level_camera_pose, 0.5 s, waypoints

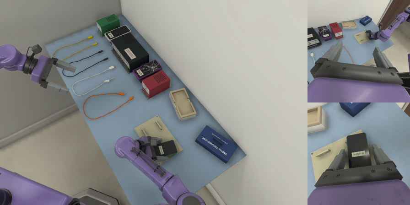R 38 986 353, 72 67 20, 27 -1 -96, 79. L -329 703 536, 86 50 -8, -8 -1 -100, 94. Base. Camera 1023, 0 85 52, 100 0 0
R510746338572567520527499404079 L418676384586550492492499400094 B500500500

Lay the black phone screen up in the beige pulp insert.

R509745339572567520527499404061
